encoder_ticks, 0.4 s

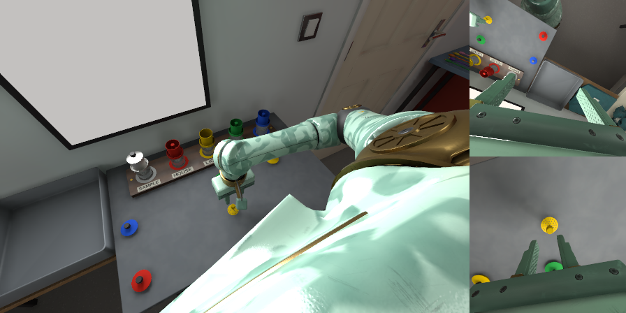R joints 36 54 -68 125 82 -103 112, 301 -228 67, 1 0 -100, 26 97 1, 33. L joints 139 34 -111 106 162 -107 98, 384 148 470, 0 0 -100, 0 100 0, 110. Torso joints 440. Base. Head -41 52. Camera 92 -50 630, 46 -41 -79, -66 -75 0
2462,2666,1271,3465,2977,877,3327,33,3634,2440,784,3251,3889,831,3158,110,440,0,0,2048,1578,2641

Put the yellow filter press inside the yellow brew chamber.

2454,2648,1255,3470,2960,864,3356,33,3634,2440,784,3252,3889,832,3158,110,440,0,0,2048,1580,2641
